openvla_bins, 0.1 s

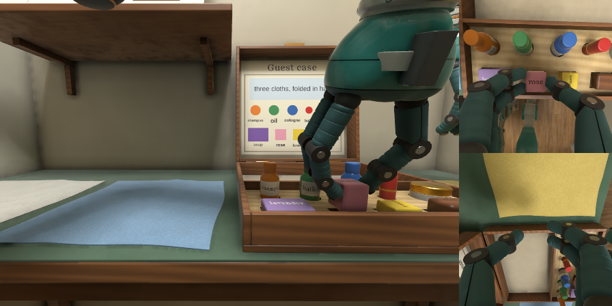R 359 -49 328, 1 99 13, 1 13 -99, 32, tips 0 -25 146, 12 24 147, -12 24 147. L 130 29 204, 1 90 44, 100 1 -4, 23, tips 0 21 145, 12 -20 147, -12 -19 147. Base. Head 0 7. Camera 119, 0 -99 -12

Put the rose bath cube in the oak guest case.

128 128 128 128 128 128 63 128 128 128 128 128 128 128 128 128 128 129 128 128 128 128 17 128 128 128 128 128 128 128 128 128 128 128 128 128 128
